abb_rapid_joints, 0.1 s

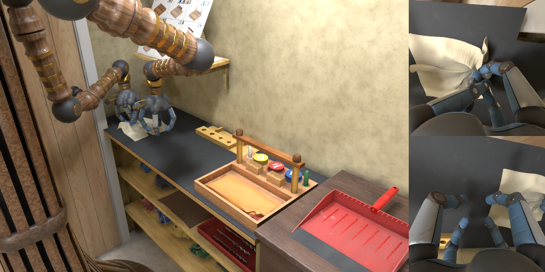R joints -5 61 -101 76 62 -69 35, 528 249 859, 2 9 -100, 61 79 9, 64, tips 0 -42 179, 42 0 179, 0 42 179, -42 0 179. L joints 17 5 16 97 3 -104 -72, 510 477 819, 1 -9 -100, -76 65 -7, 0, tips 0 23 176, -26 7 162, 3 6 176, -10 -9 173. Torso joints 522. Base. Camera -172 -1010 1531, 54 71 -46, 78 -63 -5
T_ROB_R: MoveAbsJ [-4.6,60.8,-100.6,76.1,61.9,-68.7,35.4], vmax, fine, tool0;
T_ROB_R: g_MoveTo 63.7;
T_ROB_R: Set_thumb [0.0,-41.7,178.7];
T_ROB_R: Set_index [41.7,-0.1,178.9];
T_ROB_R: Set_middle [0.0,41.6,178.8];
T_ROB_R: Set_ring [-42.3,0.0,178.9];
T_ROB_L: MoveAbsJ [17.0,5.5,15.7,96.8,3.3,-103.8,-72.5], vmax, fine, tool0;
T_ROB_L: g_MoveTo 0.0;
T_ROB_L: Set_thumb [0.0,23.3,176.2];
T_ROB_L: Set_index [-25.8,7.1,162.1];
T_ROB_L: Set_middle [2.9,5.7,176.3];
T_ROB_L: Set_ring [-9.6,-8.8,172.5];
Set_torso [521.5];
Set_base [0.0,0.0,0.0];

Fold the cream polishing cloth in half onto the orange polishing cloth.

T_ROB_R: Set_middle [0.1,41.5,178.8];
T_ROB_R: Set_ring [-42.4,0.1,178.9];
T_ROB_L: MoveAbsJ [17.0,5.4,15.7,96.7,3.3,-103.6,-72.4], vmax, fine, tool0;
T_ROB_L: Set_thumb [0.0,9.3,170.2];
T_ROB_L: Set_index [-21.8,0.1,166.2];
T_ROB_L: Set_middle [-0.1,24.7,163.3];
T_ROB_L: Set_ring [5.4,0.2,165.5];
